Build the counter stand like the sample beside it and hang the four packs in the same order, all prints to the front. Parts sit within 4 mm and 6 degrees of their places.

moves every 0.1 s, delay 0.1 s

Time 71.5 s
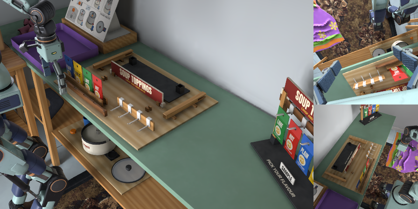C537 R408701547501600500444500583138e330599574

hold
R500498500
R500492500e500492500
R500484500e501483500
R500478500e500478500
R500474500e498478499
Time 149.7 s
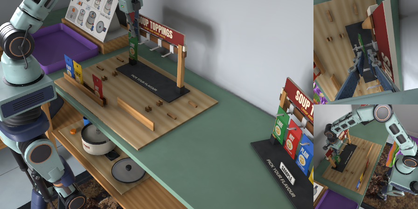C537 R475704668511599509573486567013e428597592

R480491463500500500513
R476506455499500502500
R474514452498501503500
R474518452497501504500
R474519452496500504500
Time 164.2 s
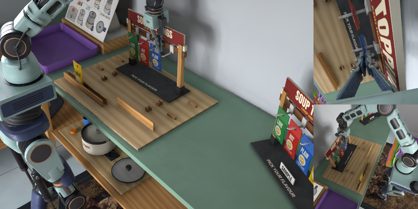C537 R503712638507600506574491567001e443604577

R500500500500500500510
R500500500500500500507
hold
hold
R500495500501500500500
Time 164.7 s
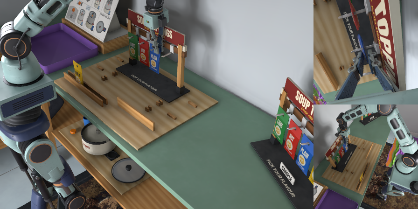C537 R503712638507600506574490567013e443604577

R500484500502500499500
R496472499503500497500
R490463499503500496500e479475485
R478468499503500496500
R463483498
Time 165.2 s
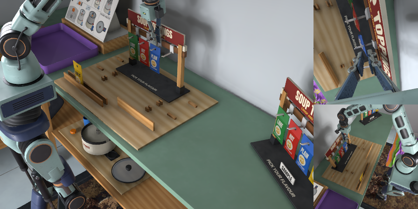C537 R501701638511599510573485566013e437596573

R451498498499500501513
R446509498498500502500
R443515498498500503500
R444516497497500504500
R444516497497500504500e483491502
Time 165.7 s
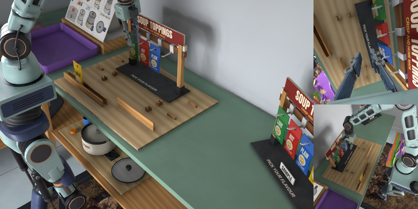C537 R472702637511599510573486566026e421584571

R444517496497500503500e484492502
R444517496498500503500
R444518497498500503500
R445519496497500503500
R444520495497500503500
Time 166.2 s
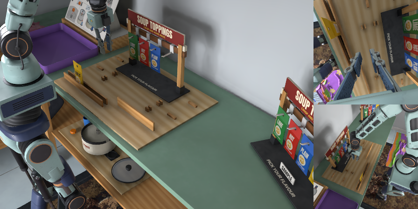C537 R441711635506600505574492567026e412580574

R448518496498500503500
R450518496498500503500
R461514497499500503500
R474510498499500502500
R485506498
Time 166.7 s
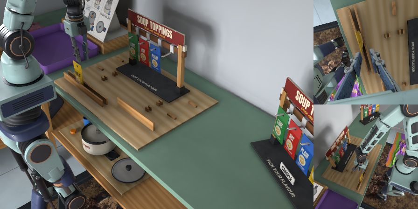C537 R415721633502600502574498567026e405579581

R494502500
R499500500500500501500
Re505501498
R500500500
hold
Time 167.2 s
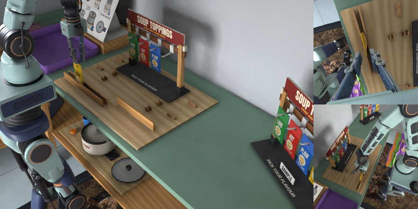C537 R413722633501600501575499567026e405580582

hold
hold
R500507500500500500491
R500514500
R500519500
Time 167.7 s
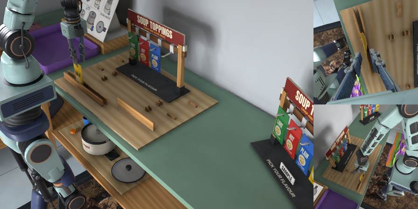C537 R412724633501600501574499567026e406580583

R500521501
R501518500
R501512500
R500506500500500500476
hold
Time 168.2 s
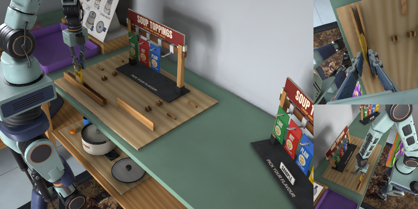C537 R413733633501600501575499567015e410585591

hold
hold
hold
R500498500
R500489500
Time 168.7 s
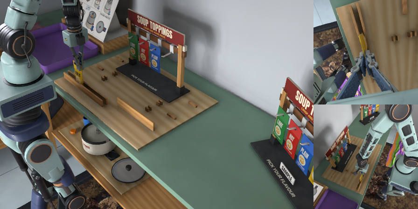C537 R413733633501600501574499567001e410585591

R500477499
R505465498
R512460496500500500500
R528469492e496489470
R544483487500500500500e508497478
